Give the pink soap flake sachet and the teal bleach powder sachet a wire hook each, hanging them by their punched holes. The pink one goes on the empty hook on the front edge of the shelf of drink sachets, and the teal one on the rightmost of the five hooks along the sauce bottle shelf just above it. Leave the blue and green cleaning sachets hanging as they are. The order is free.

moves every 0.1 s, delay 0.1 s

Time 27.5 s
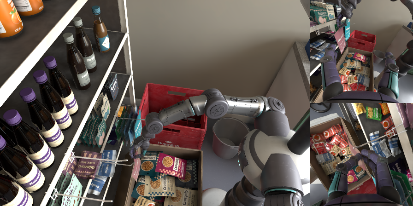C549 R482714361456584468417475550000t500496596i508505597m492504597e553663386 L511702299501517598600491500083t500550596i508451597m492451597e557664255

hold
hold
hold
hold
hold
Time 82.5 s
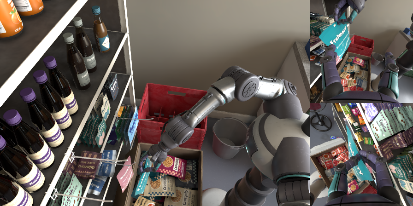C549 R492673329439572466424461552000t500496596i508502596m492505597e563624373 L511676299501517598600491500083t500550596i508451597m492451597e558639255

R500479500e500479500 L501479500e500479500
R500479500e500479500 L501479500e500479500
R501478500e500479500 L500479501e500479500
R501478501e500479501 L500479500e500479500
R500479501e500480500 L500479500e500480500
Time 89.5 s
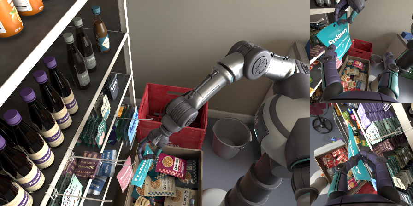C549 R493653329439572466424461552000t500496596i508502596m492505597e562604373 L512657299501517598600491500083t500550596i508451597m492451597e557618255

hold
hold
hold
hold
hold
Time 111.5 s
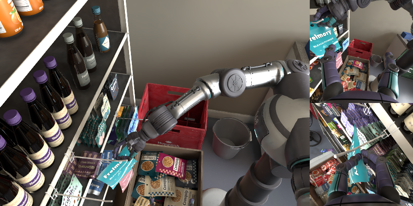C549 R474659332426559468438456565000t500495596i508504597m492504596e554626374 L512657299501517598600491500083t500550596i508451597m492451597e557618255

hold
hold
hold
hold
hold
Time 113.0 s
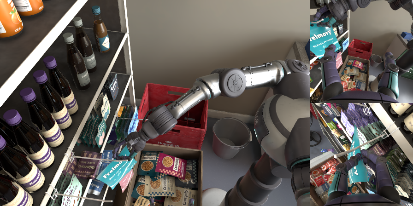C549 R474659332426559468438456565000t500496596i508504597m492504596e554626374 L512657299501517598600491500083t500550596i508451597m492451597e557618255

hold
hold
hold
hold
hold
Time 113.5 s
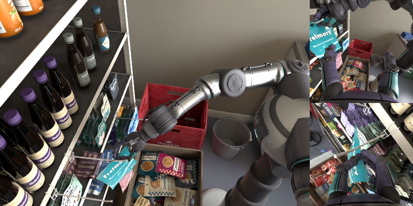C549 R474659332426559468438456565000t500496596i508505597m492504596e554626374 L512657299501517598600491500083t500550596i508451597m492451597e557618255

hold
hold
hold
hold
hold
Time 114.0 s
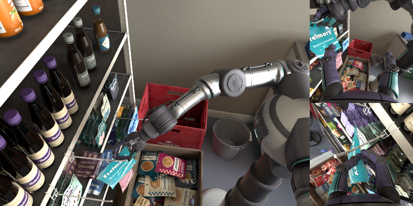C549 R474659332426559468438456565000t500496596i508505597m492504596e554626374 L512657299501517598600491500083t500550596i508451597m492451597e557618255

hold
hold
hold
hold
Rt500503498m500498499
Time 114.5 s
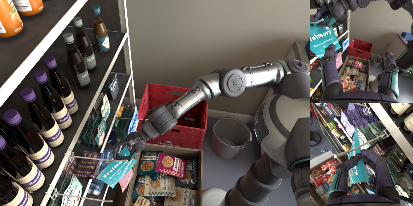C549 R474659332426559468438456565000t500495596i508505597m492504596e554626374 L512657299501517598600491500083t500550596i508451597m492451597e557618255

Rt500499499i500501499m500502500
Rt500493500i500507500m500508501
Rt500490500i500510500m500510500
Rt500491500
Rt500495500m500505500
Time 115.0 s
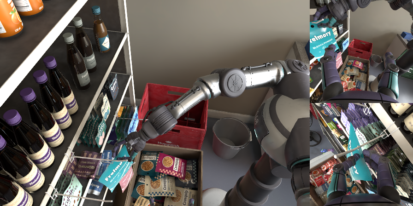C549 R474659332426559468438456565005t500492596i508508597m492508597e554626374 L512657299501517598600491500083t500550596i508451597m492451597e557618255

hold
hold
R501497501
R505492504
R509487507
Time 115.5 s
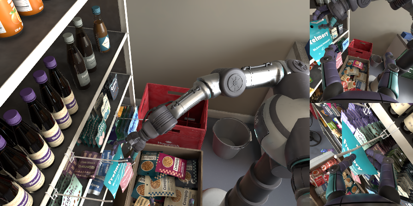C549 R475658332426559468438456565018t500485596i508514597m492514597e554625374 L512657298501517598600491500083t500550596i508451597m492451597e557618255

R512484509
R515483509501500500500t500497500i500503500m500503500
R521486510502498500500t500494500i500506500m500507500
R527490512503497500500t500491500i500509500m500510500
R532493513504497499500t500489500i500511500m500511500
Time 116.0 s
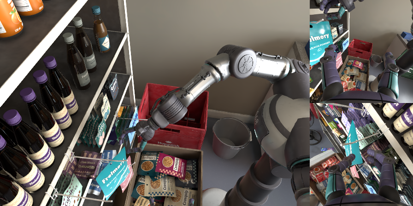C549 R481651336425559468438455564021t500483596i508516597m492515597e558608379 L512657299501517598600491500083t500550596i508451597m492451597e557618255

R535495513504496499500t500489500i500511500m500511500
R535496513504496499500t500493500m500507500
R534496513505497498500
R532497513505497499500
R528497512504496499500e524485496
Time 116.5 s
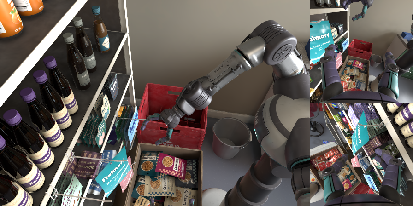C549 R500647344429562468433451555048t500470596i508529597m492529597e575590373 L512657298501517598600491500083t500550596i508451597m492451597e557618255

R522497508503497499500e515489505
R514499505e509493506
R506500502e504497503
Re500499501
hold
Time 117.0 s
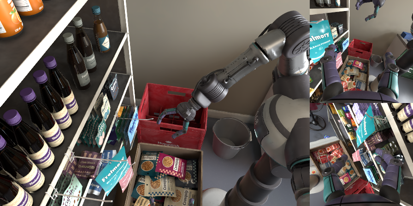C549 R510647348430564468430449550049t500469596i508530597m492530597e583585373 L512657299501518598600491500083t500550596i508451597m492451597e558618255

hold
hold
hold
hold
hold
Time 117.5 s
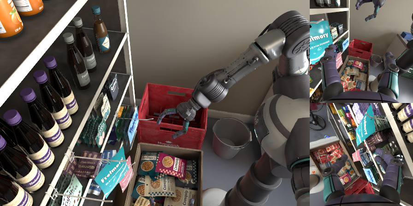C549 R510647348430564468430449550049t500469596i508530597m492530597e583585373 L512657299501517598600491500083t500550596i508451597m492451597e558618255

hold
hold
hold
hold
hold
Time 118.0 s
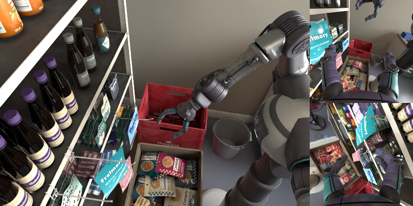C549 R510647348430564468430449550049t500469596i508530597m492530597e583585373 L512657299501517598600491500083t500550596i508451597m492451597e558618255

hold
hold
hold
hold
hold
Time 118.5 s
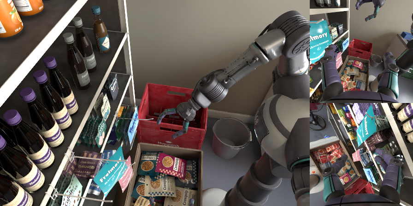C549 R510647348430564468430449550049t500469596i508530597m492530597e583585373 L512657299501517598600491500083t500550596i508451597m492451597e558618255

hold
hold
hold
hold
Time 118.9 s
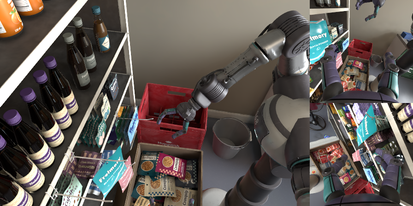C549 R510647348430564468430449550049t500469596i508530597m492530597e583585373 L512657299501517598600491500083t500550596i508451597m492451597e558618255

hold
hold
hold
hold
hold
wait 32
done
